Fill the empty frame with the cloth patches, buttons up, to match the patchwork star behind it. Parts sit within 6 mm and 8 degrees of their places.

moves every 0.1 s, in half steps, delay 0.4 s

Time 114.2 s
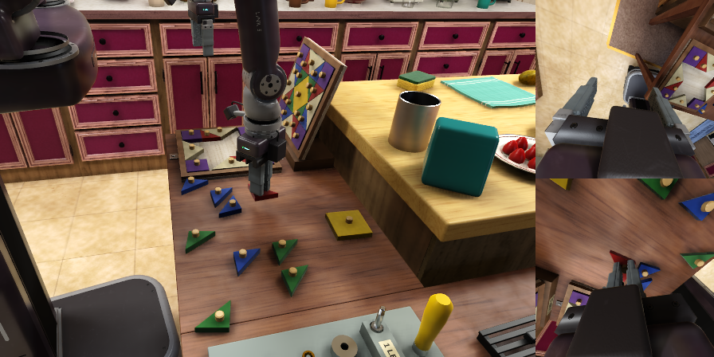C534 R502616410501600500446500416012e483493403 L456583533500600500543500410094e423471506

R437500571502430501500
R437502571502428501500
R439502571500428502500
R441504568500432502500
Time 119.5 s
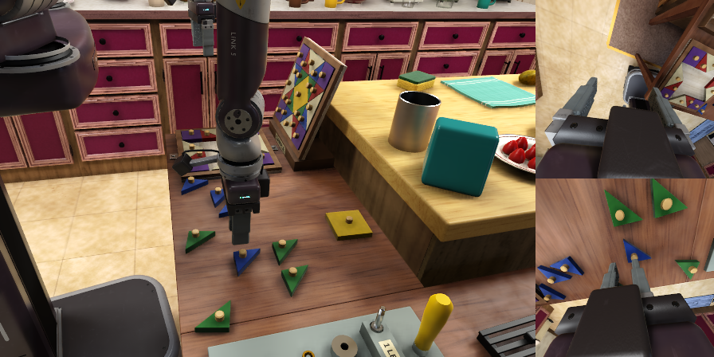C534 R495618374500600500520500402026e486492376 L456583533501600500543500410094e423471506

hold
R498500499
hold
hold
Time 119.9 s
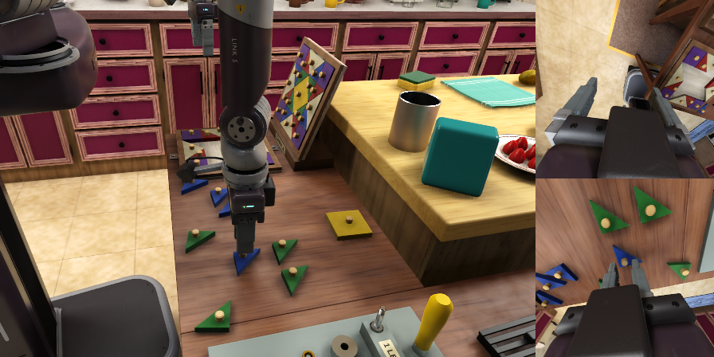C534 R497618371500600500517500401026e486493372 L456583533501600500543500410094e423471506

hold
hold
hold
R499498502
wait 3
R496514501
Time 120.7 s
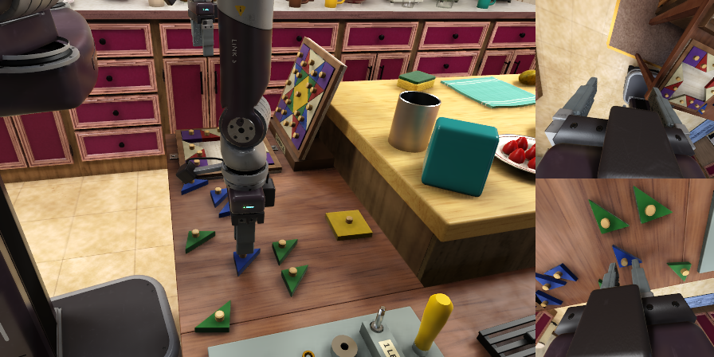C534 R497618371500600500517500402026e486493372 L456583533501600500543500410094e423471506

R496528501e499530502 Le500498500
R498528500e495530503 Le502498501
R498520500
R498510500
hold
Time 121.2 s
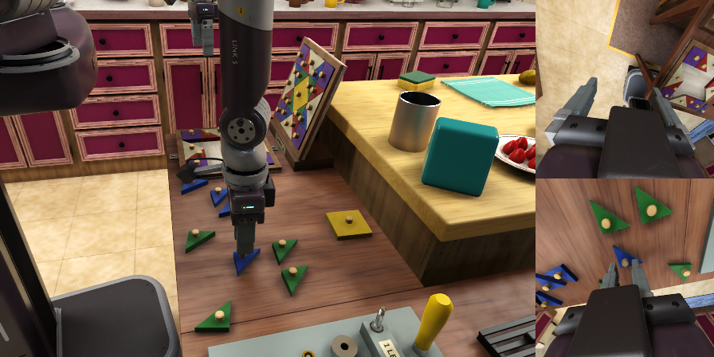C534 R497619371500600500517500402026e486494372 L456583533501600500543500410094e423471506

hold
R498498499500500498474
hold
R498498500500500500500
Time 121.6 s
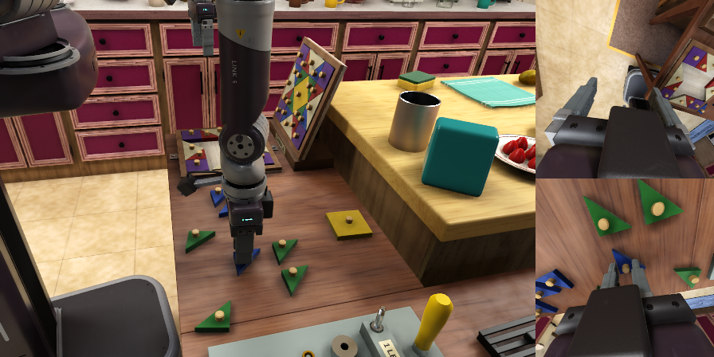C534 R497625371500600500517500402026e486499373 L456583533501600500543500410094e423470506

R498498500
R500494500
R500474500
R499454502500498500500
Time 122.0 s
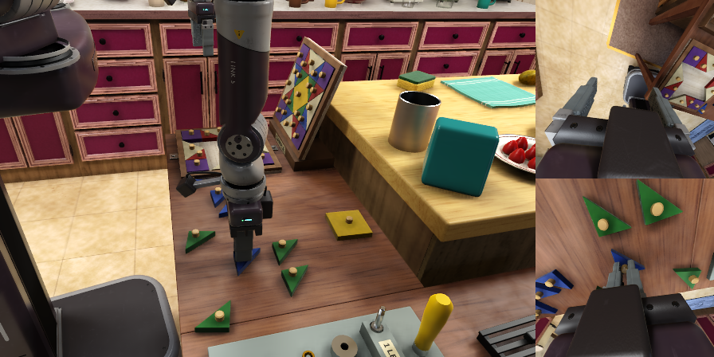C534 R497625371501600500517500402012e486499372 L456583533501600500543500410094e423470506

R497456521500490500500
R497466546500478500500
R499472572500464500500
R498478591500454500500
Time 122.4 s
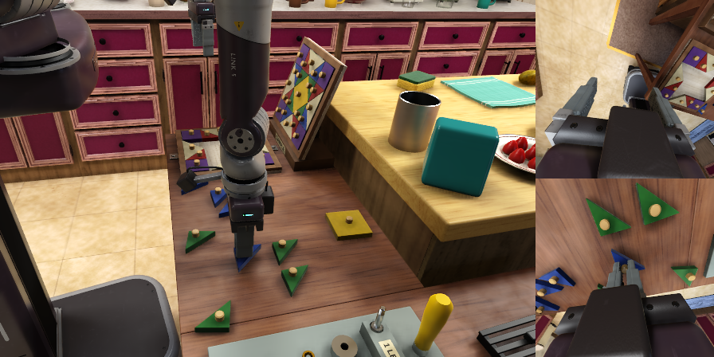C534 R497621371501600500518499402012e485497373 L456583533500600500543500410094e423470506

R497486604500448500500
R495496606500446500500
R495500606502446500500
R496500608502446501500
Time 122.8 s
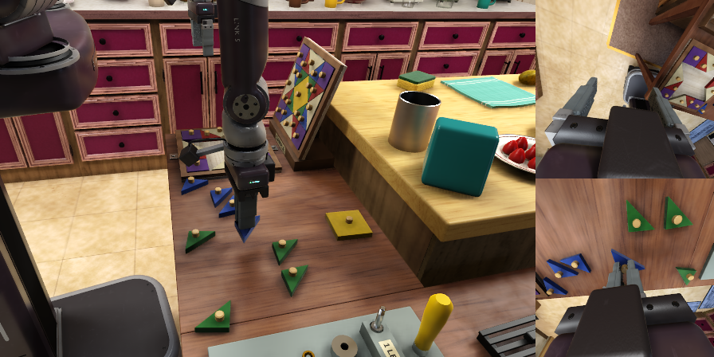C534 R497614383501600499537499407012e483489381 L456583533500600500543500410094e423470506

R496500608500446502500
R498500608502446500500
R498500608502446500500
R497500606502446500500
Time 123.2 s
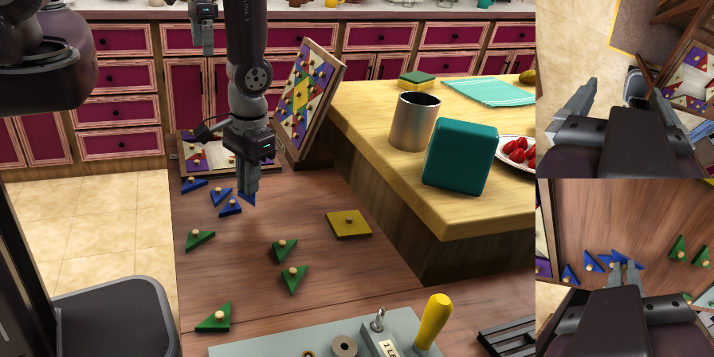C534 R497612406501600499571499430012e481488400 L456583533501600500543500410094e423470506

R497500606502446500500
R499502605502448501500
R499506603502448501500
R499508595502452500500
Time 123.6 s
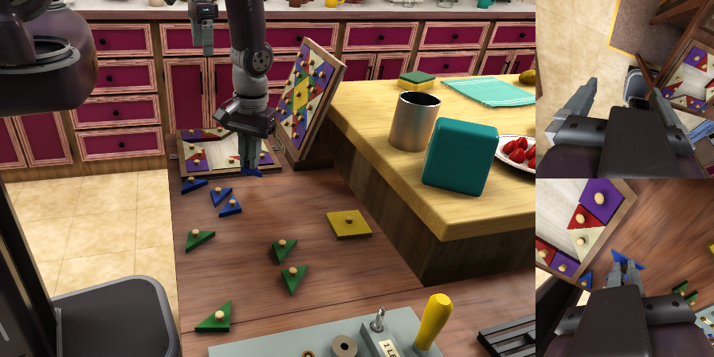C534 R497612430501600499593499464012e478490417 L456584533501600500543500410094e423470506

R498508575502462500500
R498506552502474500500
R500502525502486500500
R500500506
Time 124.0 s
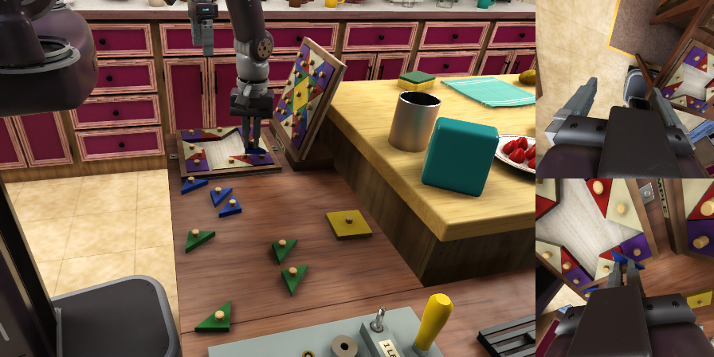C534 R496613453500600500600500503012e473494430 L456584533501600500543500410094e423470506

hold
R500500498
hold
hold
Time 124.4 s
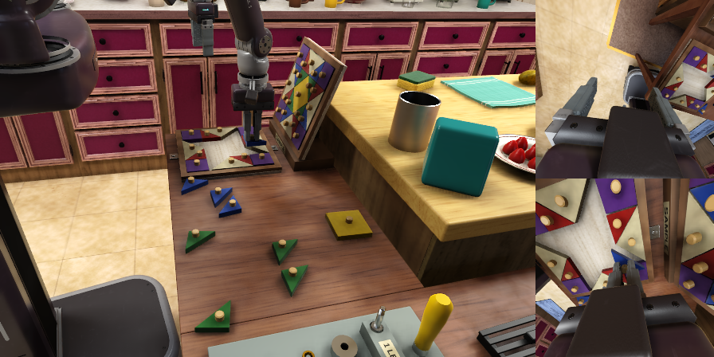C534 R496614463501600500598499519012e470499436 L456584534501600500543500410094e423470506

hold
hold
hold
R499498494
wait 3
R500512498
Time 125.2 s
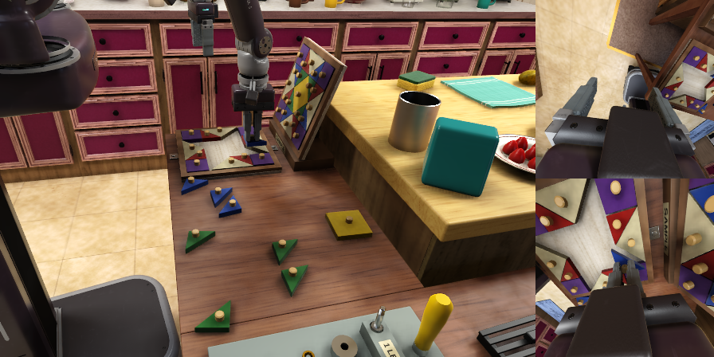C534 R496615463501600500598499519012e470499436 L456584534501600500543500410094e423470506

R499526496
R499528494
R499522496
R503516497
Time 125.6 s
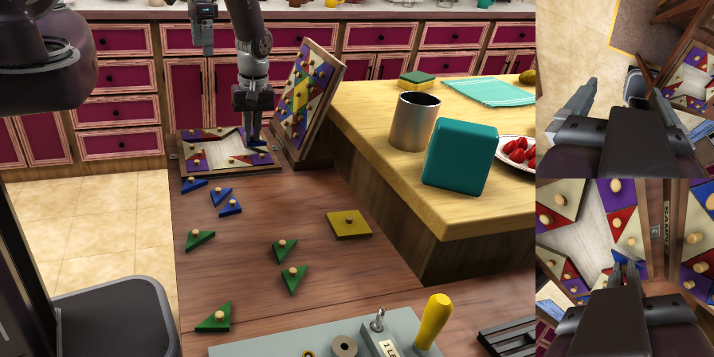C534 R496615462501600500598499519012e470499436 L456584533501600500543500410094e423470506

R509510496
R507506496
R501502498
hold
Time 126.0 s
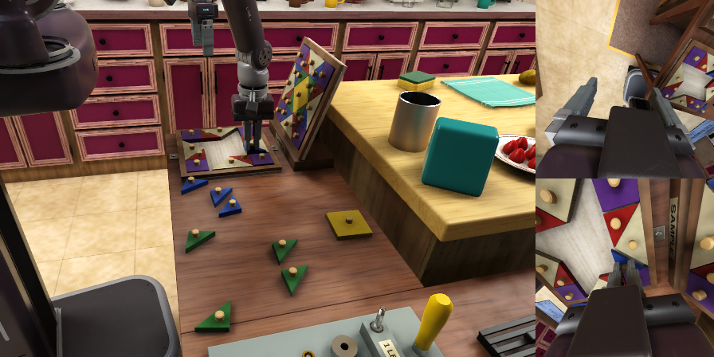C534 R497621462500600500598500519012e472504437 L456584534501600500543500410094e423470506

hold
R500500498500500500510
R500500498500500500506
hold
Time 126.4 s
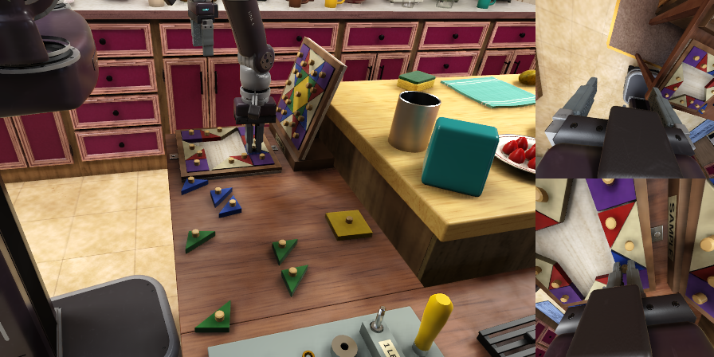C534 R498622461501600501598499519012e472506436 L456584533501600500543500410094e423470506

hold
R498484499
R500462498
R499456486500504500500
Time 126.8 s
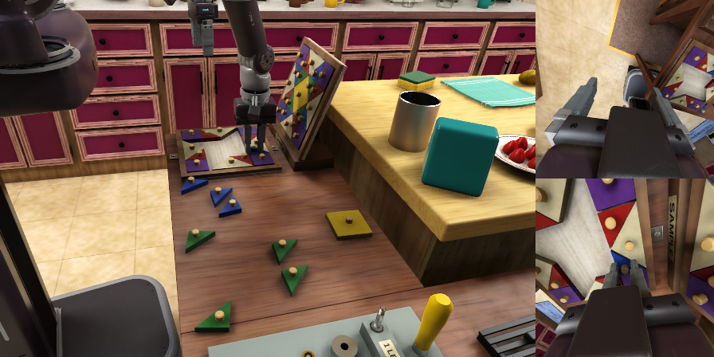C534 R498622461501600501598499519018e472506436 L456584534501600500543500410094e423470506

R493470463500514500500
R488486437500524500500
R485494413500532500500
R484498401500536502508
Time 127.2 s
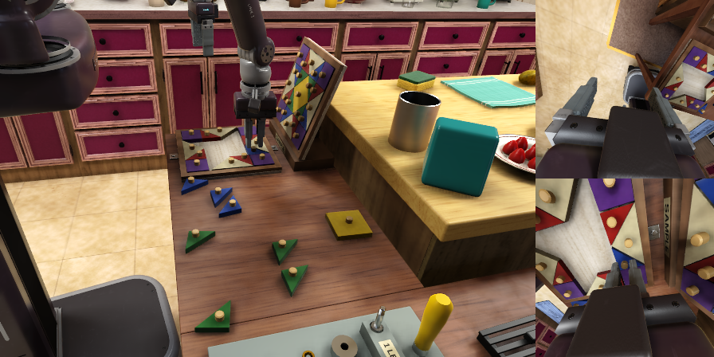C534 R498617461501600501598499519018e472502436 L456584534501600500543500410094e423470506

R483498397500538502500
R482500395498538500500
R482502395498538500500
R481506400498538500500
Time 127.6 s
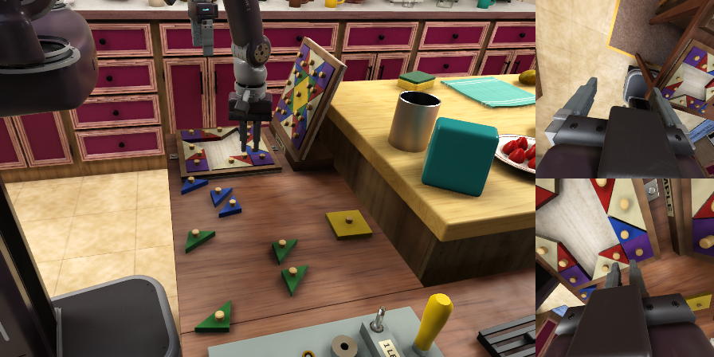C534 R495615446501600501600499499022e473495429 L456584534501600500543500410094e423470506

R482510403500536500500e511504436 Le502500500
R486510417500530500500e501510438 Le502498500
R491508438500522500500e496510451 Le502498501
R495506462500514500500e497508470 Le503500503
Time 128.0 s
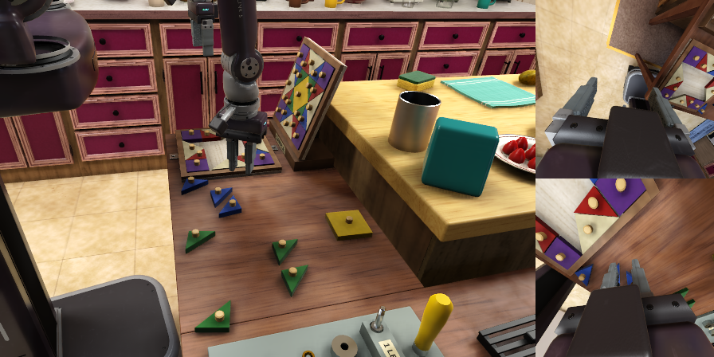C534 R492615423501600501595500470026e477491417 L456584533501600500543500410094e423470506

Re495506487 Le503500503
hold
hold
R498500499
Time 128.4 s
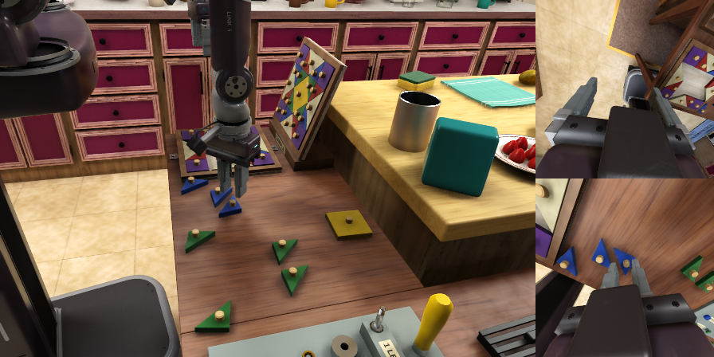C534 R489618407501600500587499451026e478492404 L456583533501600500543500410094e423470506

Re493504498 Le500500502
hold
hold
hold
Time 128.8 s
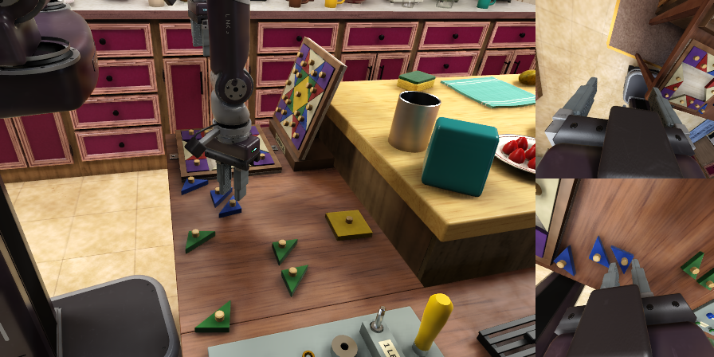C534 R489618407501600500587499450026e477493403 L456584533501600500543500410094e424470506

hold
hold
R500498500
hold
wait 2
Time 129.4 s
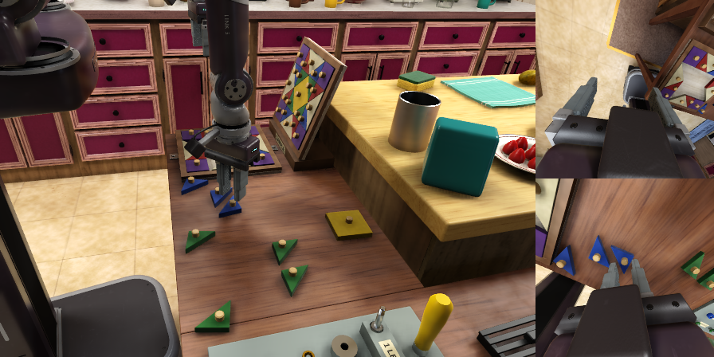C534 R489618407501600500587499450026e476493402 L456583533501600500543500410094e424470507

R498514500
R498528500e499532502 Le500502502
R498530500e496532499 Le500502502
R498522499e498524500 Le500502502
R498510499
hold
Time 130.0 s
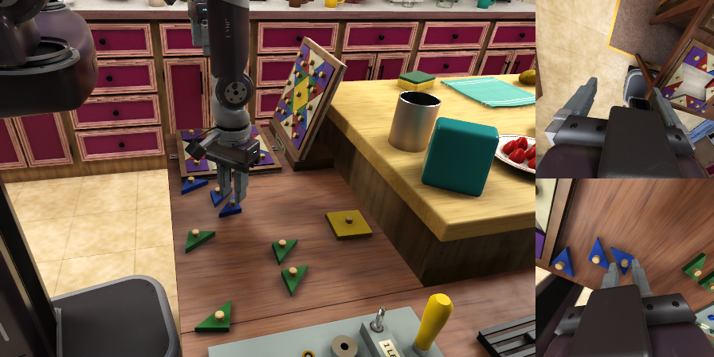C534 R489621407501600500587499450026e477494403 L456583533501600500543500410094e424470507

hold
R498498499500500500474
hold
hold
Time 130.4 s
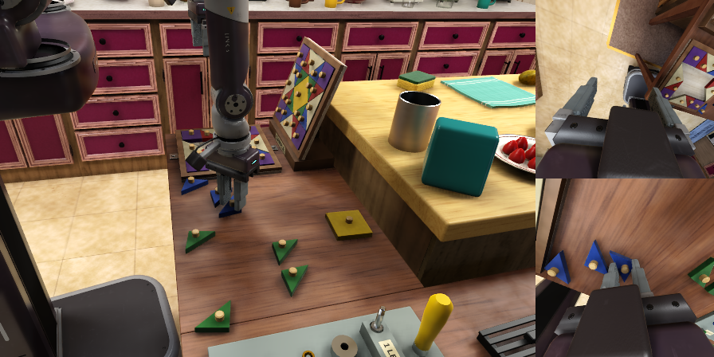C534 R489625407501600500587499450026e476500403 L456583533501600500543500410094e424470506

hold
R500496500
R500476500
R499454502
R497454519500502500500
R494466543
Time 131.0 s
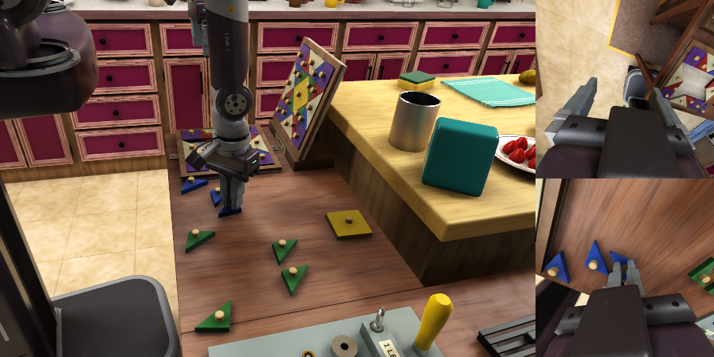C534 R489625407501600500587499450012e476499403 L456583533501600500543500410094e424470507

R495474569500504500500
R493478588500506500500
R492486599500508502500
R490496601502508501500
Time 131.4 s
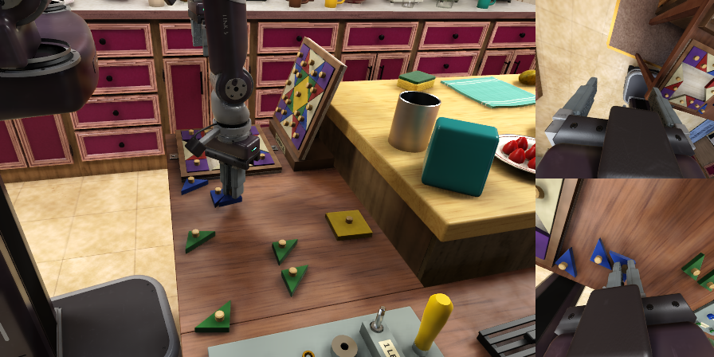C534 R489616410501600500586499449012e473491405 L456583533501600500543500410094e424470506

R491500603502506500500
R491500603502506500500
R490500601502508501500
R490500601502508501500
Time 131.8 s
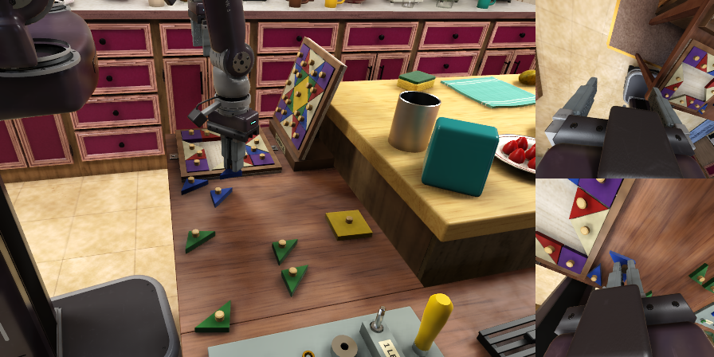C534 R488613427501600499584499446012e468490415 L456584533501600500543500410094e424470506

R493500603502506500500
R492502601502506500500
R491506597502506501500
R492508593502506501500
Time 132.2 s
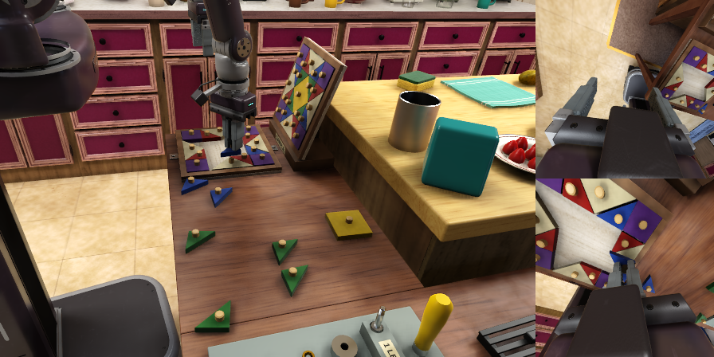C534 R486613450501600499581499441012e464494428 L456584533501600500543500410094e424470506

R493508572502506500500
R496506549
R498502523
R499500504
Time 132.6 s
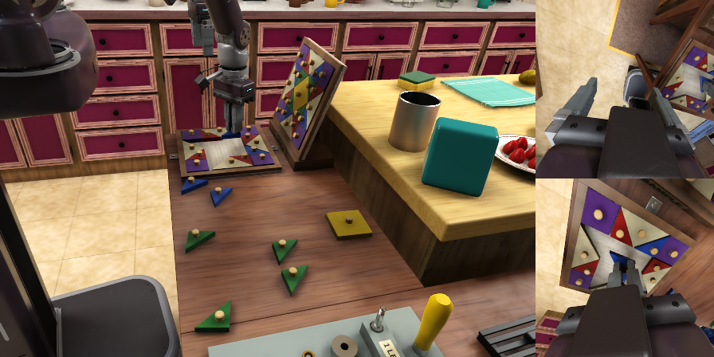C534 R484613472501600499578499438012e460500439 L456584534501600500543500410094e424470506

R500500500
R500500498
hold
hold
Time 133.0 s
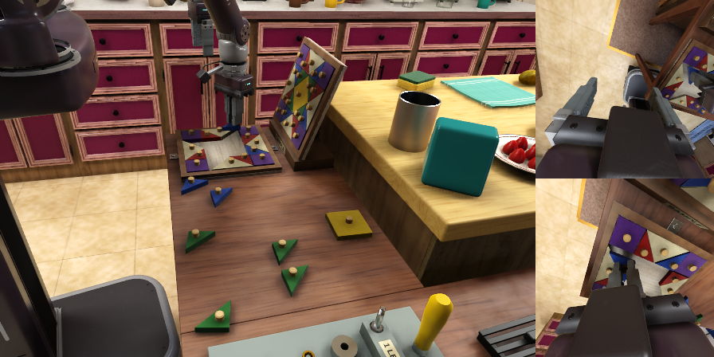C534 R483615484501600499577499436012e458506445 L456584534501600500543500410094e424470506

hold
hold
R499498496
hold
hold
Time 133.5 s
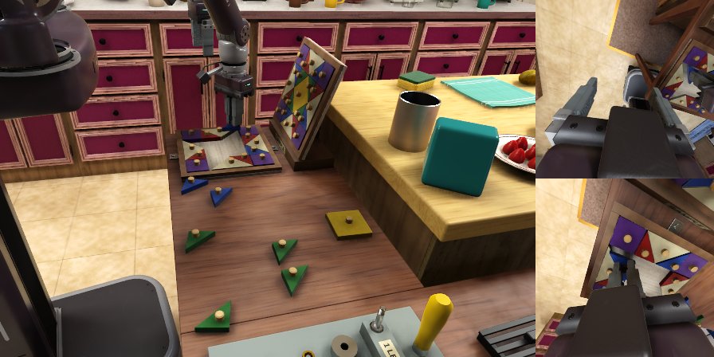C534 R483615484501600500577499436012e458507445 L456584534501600500543500410094e424470506

R499510496500502500500
R499522496
R500526498
R498522499
R498516500
R501510504
R500506502
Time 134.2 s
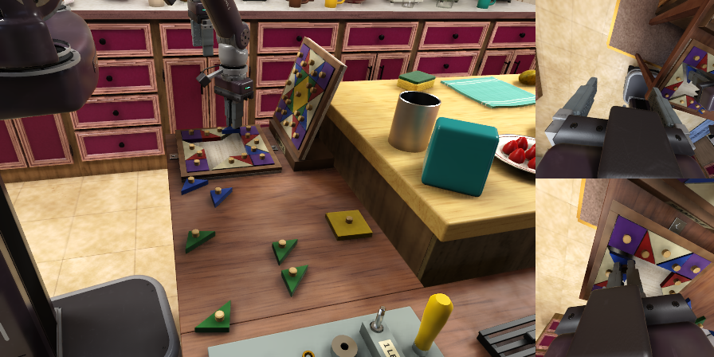C534 R483617484501600500576499435012e458509445 L456584534501600500543500410094e424470506

R498502500
R498500499
hold
hold
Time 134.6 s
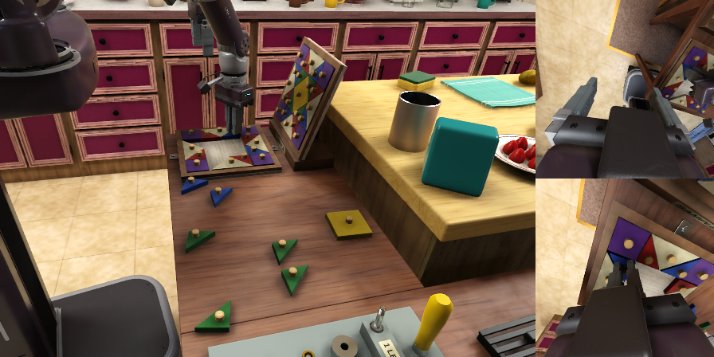C534 R484622485501600500576499435012e458513446 L456584534501600500543500410094e424470506

R499500496500500500510
R499500496500500500506
hold
hold
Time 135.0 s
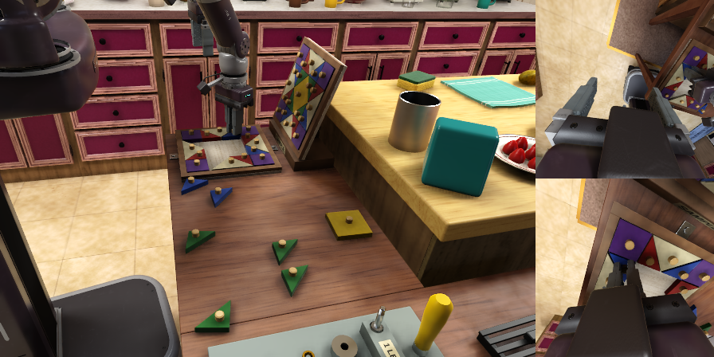C534 R483622485501600500576499435012e458513446 L456584534501600500543500410094e424470506

R500484498
R500462498
R499456486
R497470464
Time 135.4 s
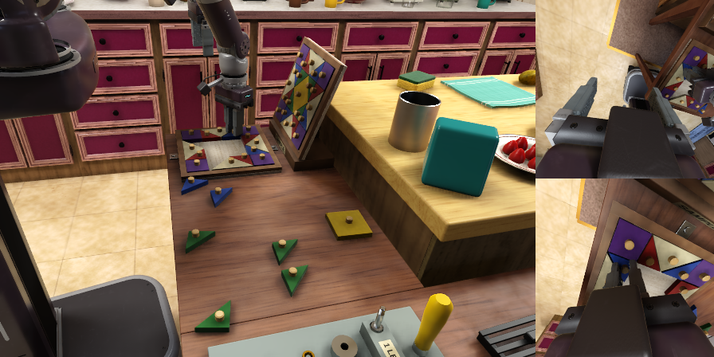C534 R483622485501600500576499435018e458513446 L456584534501600500543500410094e424470506

R497484437
R496494410
R495498396500500500508
R494498394
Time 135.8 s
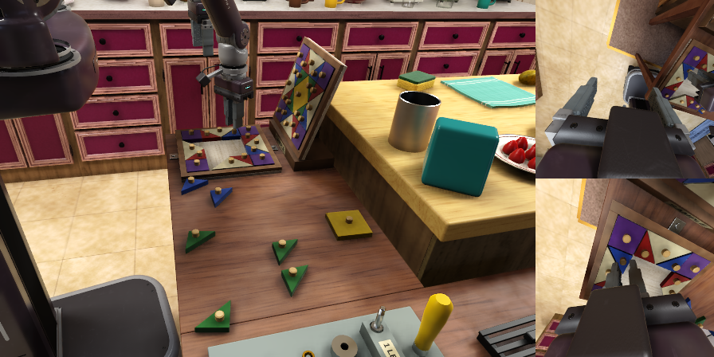C534 R483616483501600500576499435018e458508445 L456584534501600500543500410094e424470506

R494498394
R494500394
R494500392498498500500
R494502392
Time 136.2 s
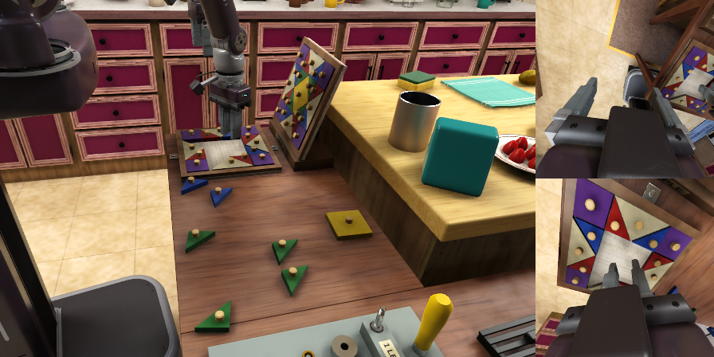C534 R483615463501600501576499435026e460499437 L456584533501600500543500410094e424470506

R493506397
R494510401
R495510415e520504450
R497508437e515506459
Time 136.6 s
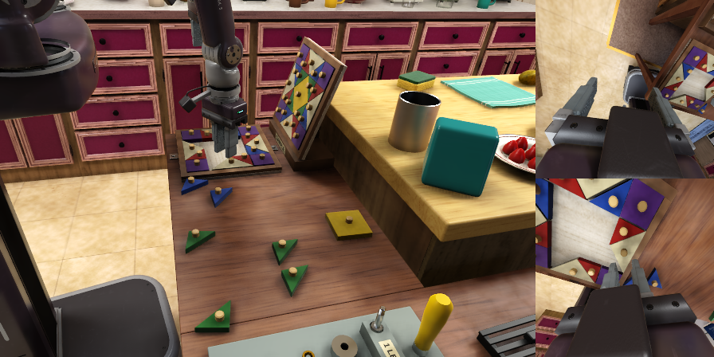C534 R482615440501600501576499436026e464493426 L456584534501600500543500410094e424470507

R499506461e508506473
R500502484e501504487
Re497504497
R500500500500500500500e498502499
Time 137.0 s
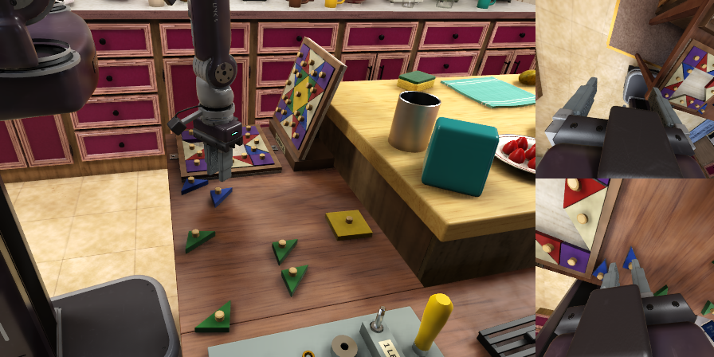C534 R480617420501600500577499436026e469492415 L456584533501600500543500410094e424470507

Re500502500
hold
hold
hold
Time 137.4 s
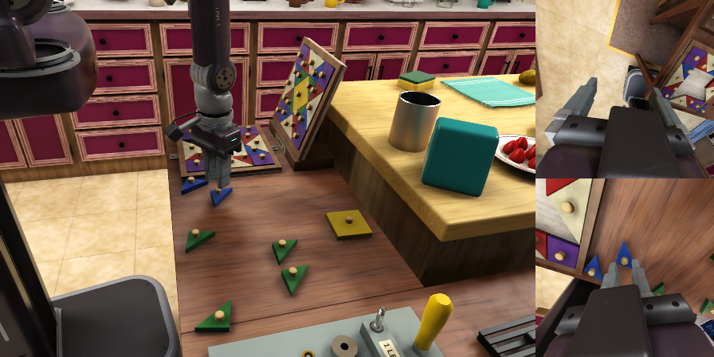C534 R481618417501600500577499436026e470493411 L456583533501600500543500410094e424470506

hold
hold
R498498500
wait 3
R500514500
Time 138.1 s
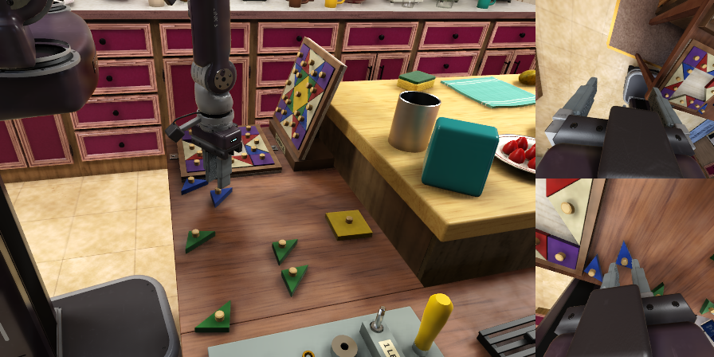C534 R481618417501600500577499436026e470493411 L456583533501600500543500410094e424470506

R500530500
R498530499
R498522499
R498510499
hold
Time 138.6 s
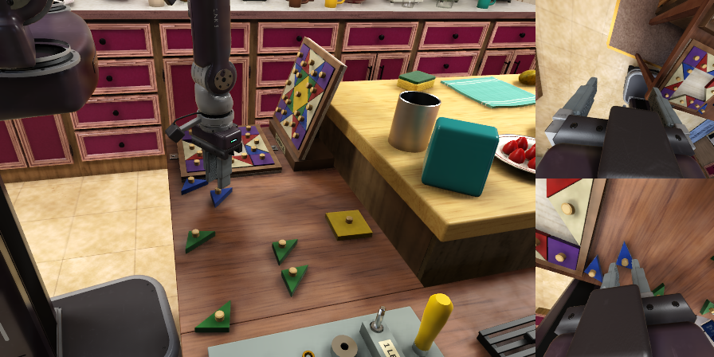C534 R481619417501600500577499436026e470494412 L456583533501600500543500410094e424470506

hold
hold
R500500498500500500474
hold
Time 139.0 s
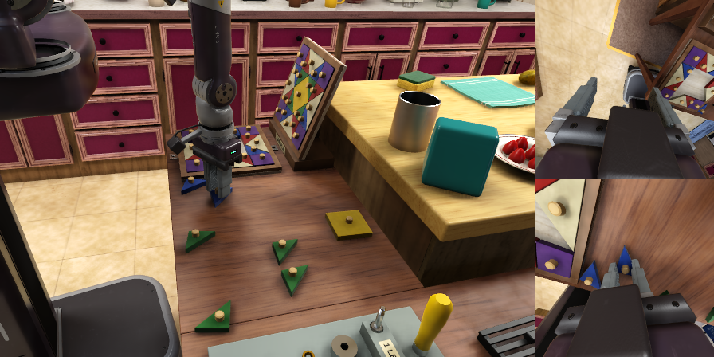C534 R481625417501600500577499436026e470499412 L456584533501600500543500410094e424470506

hold
R498498499
R498486500
R500462500
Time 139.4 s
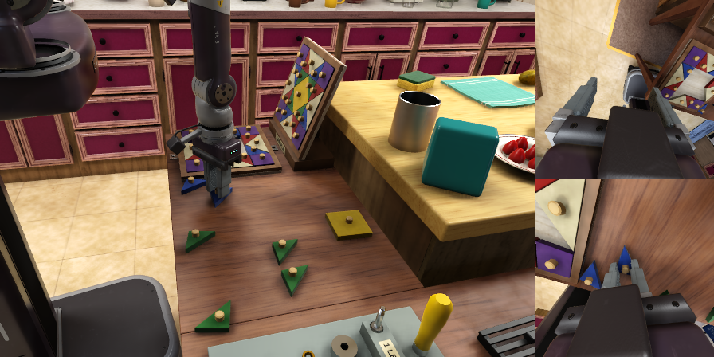C534 R481625417501600500577499436013e470499412 L456583533501600500543500410094e424470506

R498452509
R493462529500502500500
R488472552500504500500
R483478574500504500500
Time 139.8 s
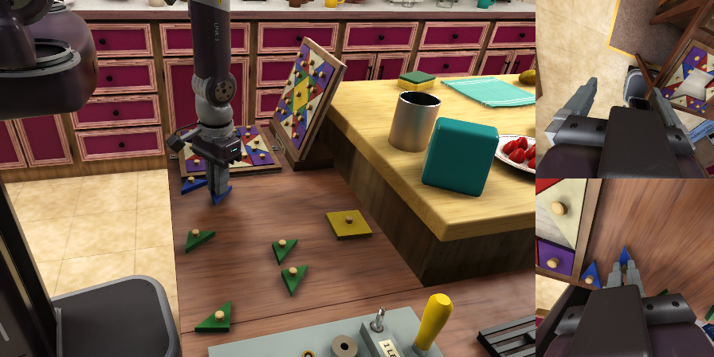C534 R481621417501600500577499436012e470496412 L456584533500600500543500410094e424470506

R481486589500504502500
R480500594500506502500
R481506583502506500500
R486506561502504500500
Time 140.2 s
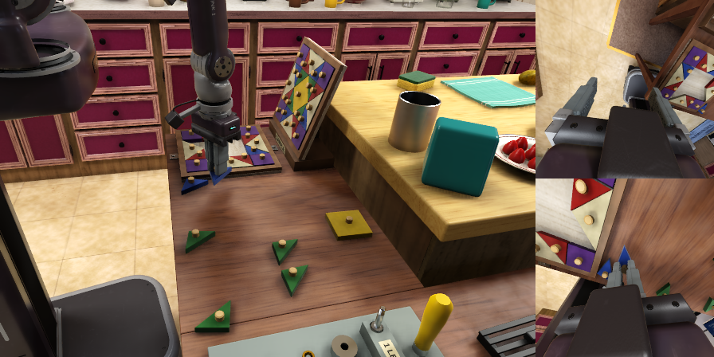C534 R479614428502600500575499434012e464490418 L456583533500600500543500410094e424470506

R492504535
R497502513
hold
R500500498
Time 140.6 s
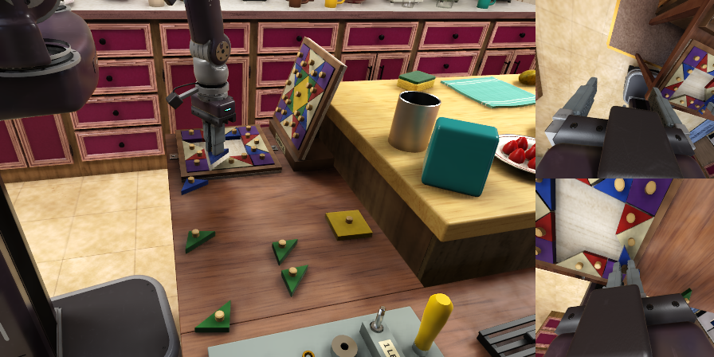C534 R475614445501600499573498431012e460492427 L456584534501600500543500410094e424470506

hold
hold
hold
R498512499
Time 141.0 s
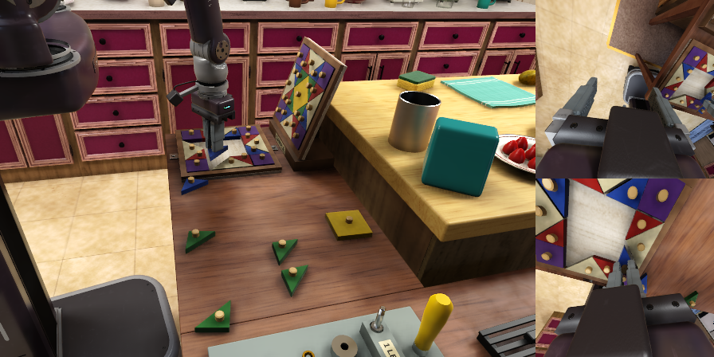C534 R475615448501600500572499431012e459493430 L456584533501600500543500410094e424470506

R498526499
R498528499
R497522497
R499516494
R498512492
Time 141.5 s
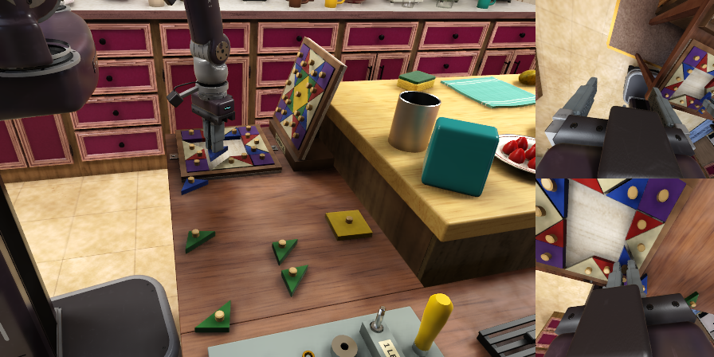C534 R475617448501600499572499431012e459496431 L456583533501600500543500410094e424470506

R499506496
R500502498
hold
hold
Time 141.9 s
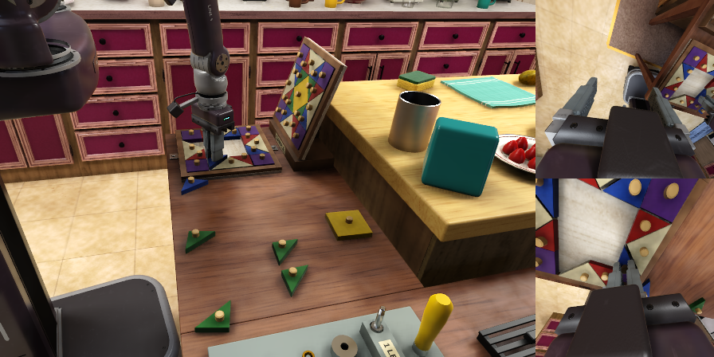C534 R475622448501600500572499431012e460499432 L456584534501600500543500410094e424470506

R500500498500502500510
R500500498500502500506
hold
hold
